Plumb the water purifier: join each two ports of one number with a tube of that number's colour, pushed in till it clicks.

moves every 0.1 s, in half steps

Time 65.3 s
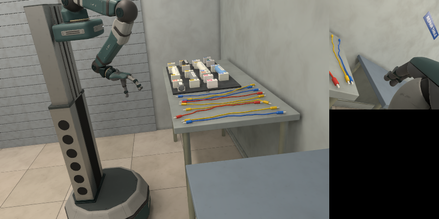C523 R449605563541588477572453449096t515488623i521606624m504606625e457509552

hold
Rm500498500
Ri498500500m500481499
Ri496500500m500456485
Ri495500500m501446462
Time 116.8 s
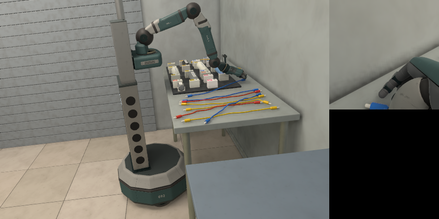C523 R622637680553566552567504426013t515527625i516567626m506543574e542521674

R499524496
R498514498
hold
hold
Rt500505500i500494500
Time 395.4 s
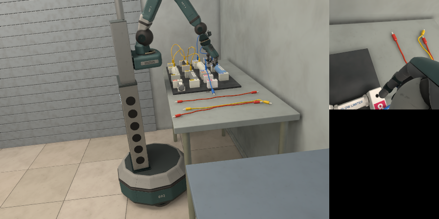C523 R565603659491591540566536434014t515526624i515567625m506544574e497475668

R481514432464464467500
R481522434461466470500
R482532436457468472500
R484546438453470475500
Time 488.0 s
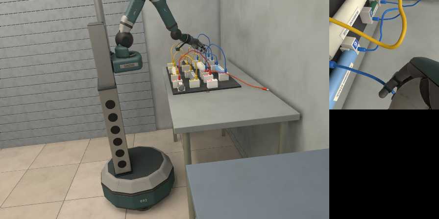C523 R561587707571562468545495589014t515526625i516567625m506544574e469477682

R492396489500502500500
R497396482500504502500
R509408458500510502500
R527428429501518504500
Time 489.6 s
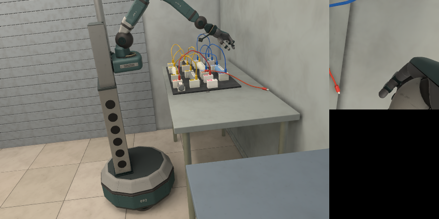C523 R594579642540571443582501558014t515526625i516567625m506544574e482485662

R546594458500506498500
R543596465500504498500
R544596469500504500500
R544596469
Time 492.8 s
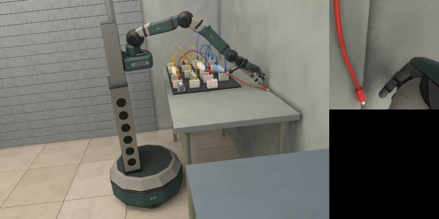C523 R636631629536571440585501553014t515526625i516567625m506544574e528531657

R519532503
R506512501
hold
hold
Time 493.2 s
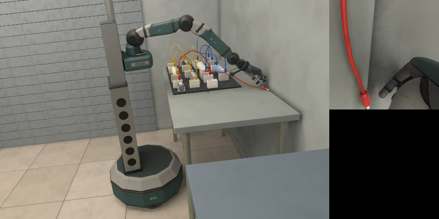C523 R638634629537571440585501553014t515526625i516567625m506544574e530536657

R508510501
R516522499
R514528500
R508524499
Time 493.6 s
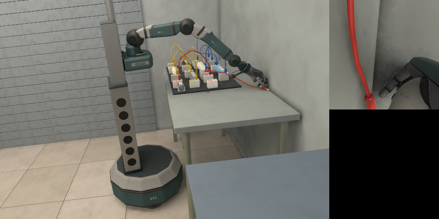C523 R640638629537571440585501553014t515526625i516567625m506544574e530542657

R502520500
R500520500
hold
hold
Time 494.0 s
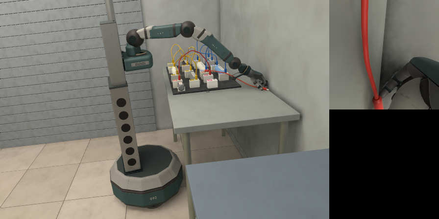C523 R640641629537571440585501553014t515526625i516567625m506544574e531545657

Rt500501500
Rt500503500i500497500
R500502500t500505499i500497499m500500499
Rt500502500i500497500m500499500
Rt500504499i500497499m500500499
Rt500505499i500496499m500500497
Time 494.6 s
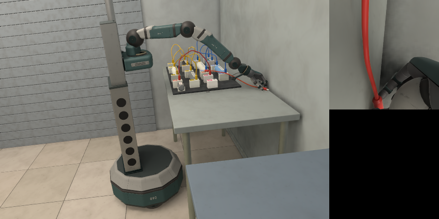C523 R640641629537571440585501553008t515530624i516564625m506543574e531545657

Rt500504499m500500497
Rm500500497
Ri500499500m500500497
R500502500m500500497
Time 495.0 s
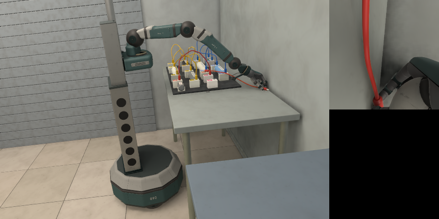C523 R640641629537571440585501553004t515534623i516561624m506544569e531545657

Rm500500497
Ri500499500
Rt500502500
Rt501503500i501497500m500501499
Rt501504499i501496499m500501498
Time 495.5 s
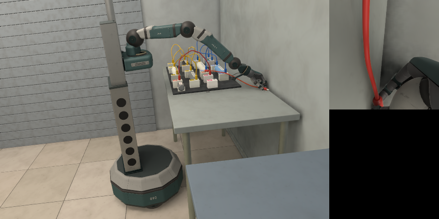C523 R640641629537571440585500553003t515534624i516561625m506544567e531545657

Rt501505499i501495499m500501497
Rt501505498i501494498
Rt501506498i501494498m500500498
hold
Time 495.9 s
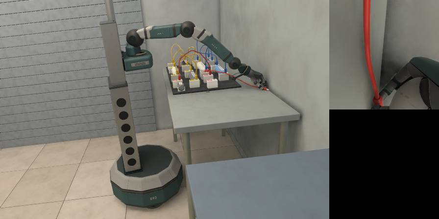C523 R640641629537571440585500553003t516535623i516560624m506545564e531546657

Rt500507498i501493498
R500498500t500508498i501491498
R498480498t501511497i502489497
R495456493502502500500t501508498i501490497
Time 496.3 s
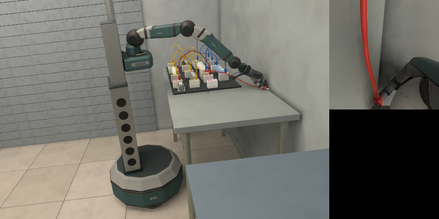C523 R640639629537571440585501553002t515536623i516560625m506545563e531544657

R479426473506508499500t501505499i501494498
R462410451510514498500t500503499i500496499
R451400435512520498500t501505499i501495499
R446398428512522496500t501507498i501494498
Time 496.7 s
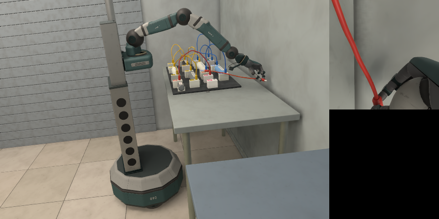C523 R632621619532574441590496543003t515535624i516560625m506545563e526527653

R444396426512522496500t500508497i501492497
R441396424514524498500t500509497i501490497
R441398422514526498500t501511497i502489497
R441402420515526495500t501512496i502488496
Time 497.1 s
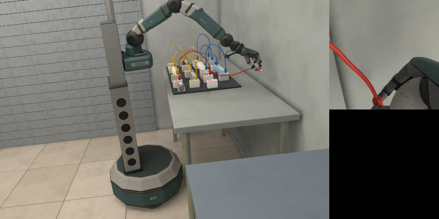C523 R620600605524579444596490527002t515535624i516560625m506545563e516508649

R438408417517528493500
R433412412519532491500t502513496i502487495
R430418408521536491500
R428422404522538488500
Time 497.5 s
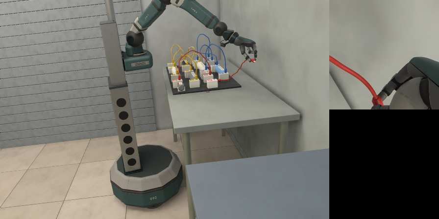C523 R607583588518585450598481502002t515535624i516559625m506545563e504496645

R425432401524540486500
R421438397526544484500t501511497i501489497
R418446396529546481500t501509497i501491497
R418452396529548479500t501508498i501492498m500501499
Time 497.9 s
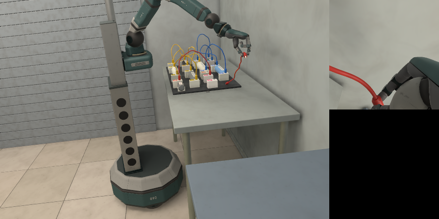C523 R591571568515592463590472468002t515535624i516560625m506545563e494489640

R418460396529548479500t501509497i501490497
R418464396527548477500t501508498i501492498
R417466398526548475500t501506498i501493498
R418468404524546474500t501508498i501492497
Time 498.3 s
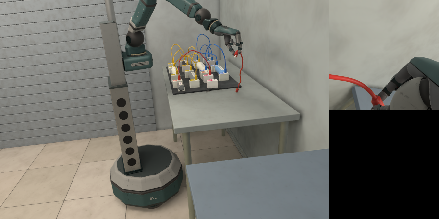C523 R575564548521595476569468434003t515535624i516560625m506546562e486487635

R418474418526546472500t501507498i501493497
R424482441525544470500t501505498i501495498
R437504498525536470500m500499501
R456524556524526470500
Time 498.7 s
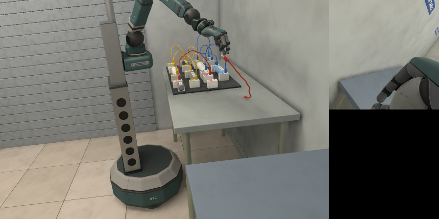C523 R562562542535592485540471413000t516539622i516556623m506545562e480484634

R479540599521514476500t500503500
R497546618517506481500t500503500i500497500
R506550625516500485500t499498502i499502502m500499512
R508550626514496486500t499499502i499502502
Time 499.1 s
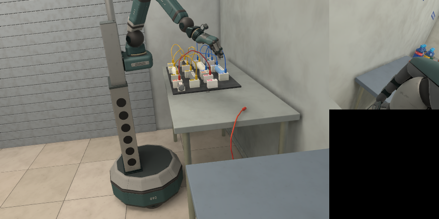C523 R561571566547588494533476408000t515539624i516556625m507543569e476478642

R510548626514496488500t500500501i500500501
R510548622514494488500t500504500i500496500
R507532582511496492500t500504500
Ri501496500
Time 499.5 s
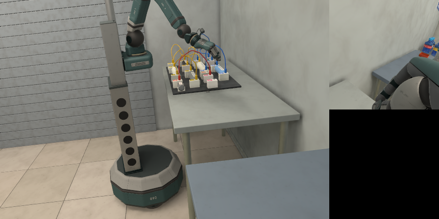C523 R562579586554584502533481408000t515541624i516554626m506543575e477476648

Rt500503499i500496499m500500499
Rt501510497i502490497m500500497
R500500500500500500500
Rt501503498i501497498
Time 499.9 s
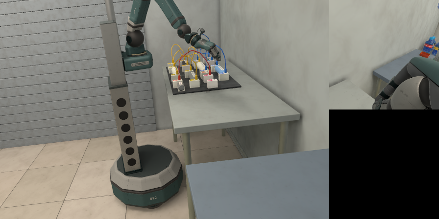C523 R562579586554584502533481408000t515543624i517553626m506544572e477476648

Rt500492500i499507500m500500501
Rt500484500i498514500m500500502
Ri499514500m500500502
Ri499509500
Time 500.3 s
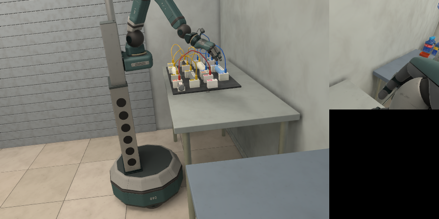C523 R562579586554584502533481408011t515528624i516566625m506544574e477476648

hold
hold
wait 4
R498498500
R496486501
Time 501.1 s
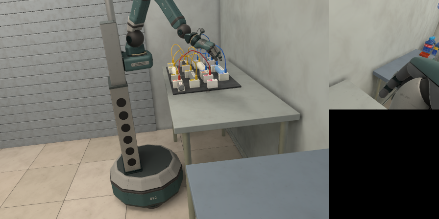C523 R562579586554584502533481408014t515527624i515568625m507544574e477476648

R492468499
R492438499
R494418501500502500500
R496418501
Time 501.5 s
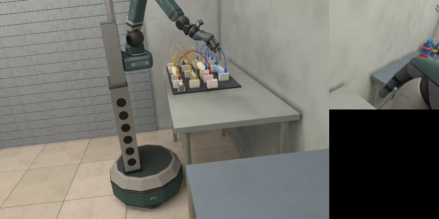C523 R561565586554584502533481407014t515527624i515568625m507544574e470473654

R496436501
R498464500
hold
R502498500
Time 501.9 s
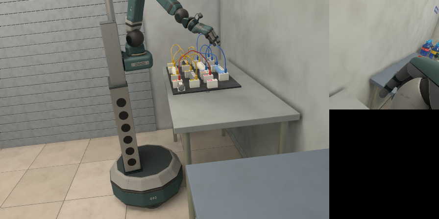C523 R560559586554584502533481407014t515527624i515568625m507544574e466471657

hold
R497500496502502500500
R478502477512514498500
R456502454524528498500
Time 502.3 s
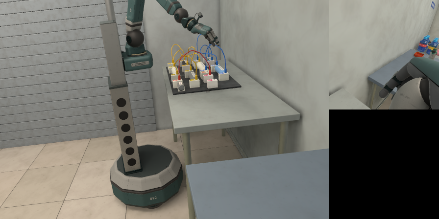C523 R558559583555584503527486405014t515527624i515568625m507544574e466471657

R441502437534538497500
R434502432536542496500
R432502428536544496500
R430502428534546497500
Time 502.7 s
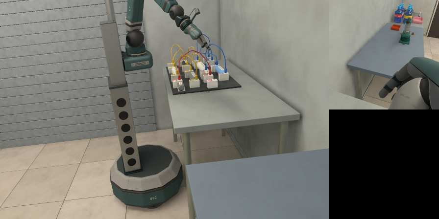C523 R545559570559581507497511401014t515527624i515568625m507544574e464471654

R428504429534546497500
R428504429532546497500
R430502428532546495500
R430502430532548495500
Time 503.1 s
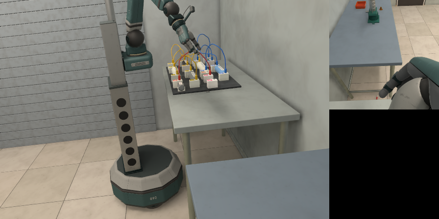C523 R532560556564577505467534412014t515527624i515568625m507544574e464472648

R428504431530548495500
R428504431530548495500
R428502431530548495500
R430502432528550496500
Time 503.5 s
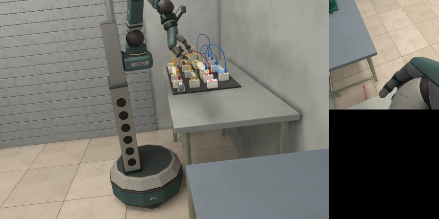C523 R518560542567574499441552438014t515527624i515568625m507544574e464476640

R430502432528550496500
R430502432528550498500
R430502430526550498500
R430502430526550498500
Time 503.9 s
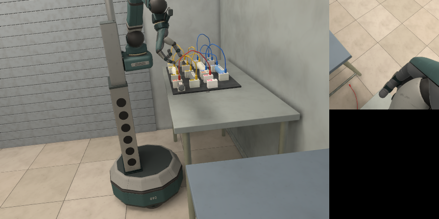C523 R505561528566574489426562473014t515527624i515568625m507544574e463482628

R430502432526550498500
R433502434524550500500
R439502435522548500500
R446500442520542501500
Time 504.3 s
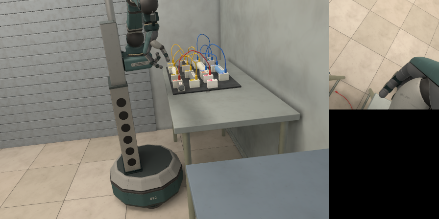C523 R491561514561577480423563510014t515527624i515568625m507544574e462493614

R466500465512526502500
R488500488
hold
hold
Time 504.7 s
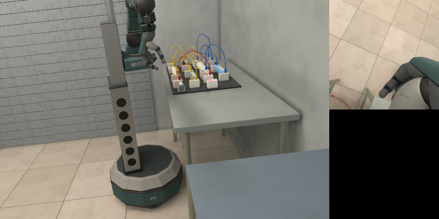C523 R488561511559578478424562519014t515527624i515568625m507544574e462500608

hold
R500500498500500500500
B500500502
B498500507
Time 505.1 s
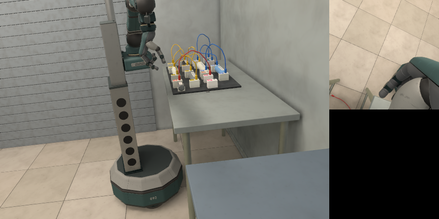C523 R489561511559578479424562518014t515527624i515568625m507544574e462500608

B496500515
B494500523
R500500502 B493500531
R502500502 B491500539
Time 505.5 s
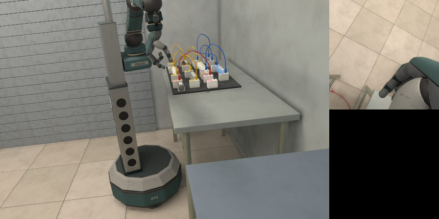C523 R497561515560578483423562513014t515527624i515568625m507544574e463500609

B489500546
B487499553
R500500500 B486499560
R502500502 B484499565
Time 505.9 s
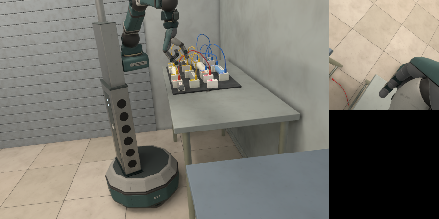C523 R516561526562578492422562501014t515527624i515568625m507544574e467500613

B483499569
B482499575
R500498500 B481499580
B480498583
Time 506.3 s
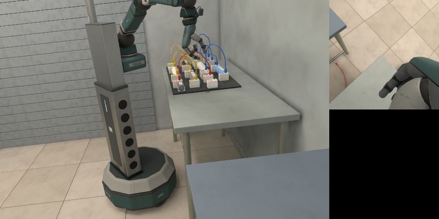C523 R538561544562578506423562484014t515527624i515568625m507544574e471499619

B479498585
B479498587
B479498587
B479498589
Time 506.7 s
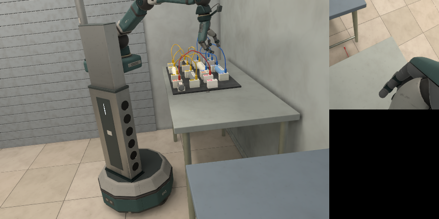C523 R558561571559578521430562466014t515527624i515568625m507544574e475500627

R500500502 B478498588
B478498588
R500500500 B479498586
B480498583
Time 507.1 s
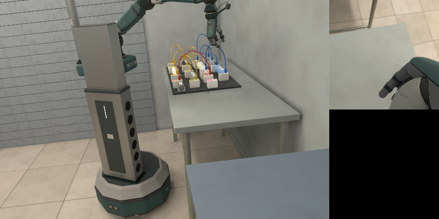C523 R570561603552578535441562449014t515527624i515568625m507544574e476499636

B481498579
B482498576
B483498571
R500500500 B484498566
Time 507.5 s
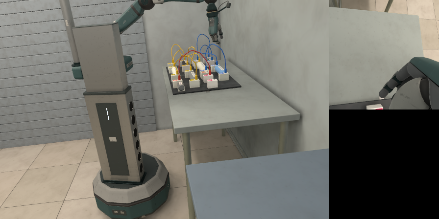C523 R574561631543578545453562438014t515527624i515568625m507544574e475499644

B485499560
R500500498 B487499554
B489499547
B490499541
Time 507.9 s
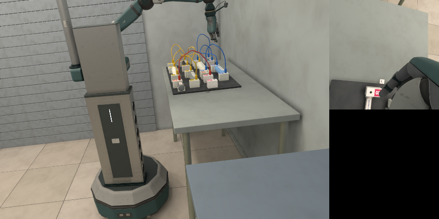C523 R573561651536578551463562431014t515527624i515568625m507544574e473499649

R500500500 B492499534
B494499526
R500500498 B496499518
B498499510
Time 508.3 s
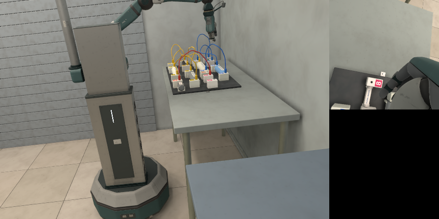C523 R572561659532578554467562429014t515527624i515568625m507544574e472499651

R500500498 B498499504
R500498498 B493499500
B485499499
B476499495
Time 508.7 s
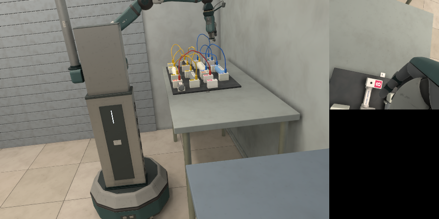C523 R572561657532578554468562429014t515527624i515568625m507544574e472499649

B467500492
B459500489
B453500489
R500500498 B446501488
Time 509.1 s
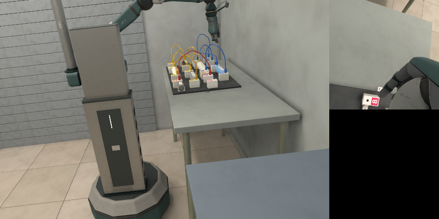C523 R573561638532578554467562429014t515527624i515568625m507544574e473499633

B440501487
B435501488
B432501489
B428502488
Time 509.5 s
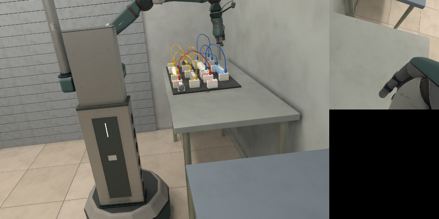C523 R574561607534578553465562430014t515527624i515568625m507544574e474499605

B426502488
B425502490
B424502491
B425502492
